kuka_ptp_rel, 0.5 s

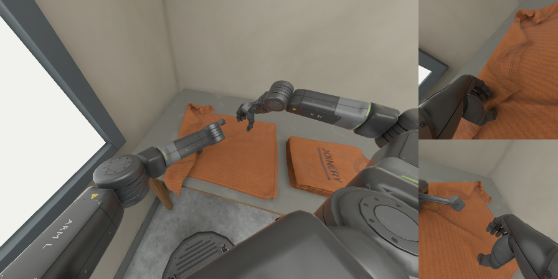R joints 82 83 -83 117 -117 59 -137, 448 -390 148, -1 0 -100, 100 -4 -1, 55, tips 15 12 124, 21 82 125, 4 82 125, -13 83 122, -28 85 110. L joints 72 -23 -95 50 37 -93 109, 498 -161 17, 2 2 -100, -85 -53 -3, 31, tips 15 -23 125, 21 -69 125, 4 -69 125, -12 -68 121, -28 -69 109. Torso joints 288. Base. Head -25 46. Camera 86 -38 576, 60 -29 -75, -42 -91 2

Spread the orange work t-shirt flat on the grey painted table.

R: GRIP(55.8)
L: PTP_REL {A1 0.17, A2 0.61, A3 0.23, A4 -0.05, A5 -0.05, A6 0.42, A7 -0.56}
L: GRIP(13.4)
L: SET_thumb({thumb_x 0.0, thumb_y -6.5, thumb_z 0.2})
L: SET_index({index_x -0.2, index_y 7.7, index_z 0.1})
L: SET_middle({middle_x 0.0, middle_y 7.3, middle_z 0.3})
L: SET_ring({ring_x 0.0, ring_y 7.6, ring_z 0.0})
L: SET_little({little_x -0.2, little_y 7.8, little_z 0.0})
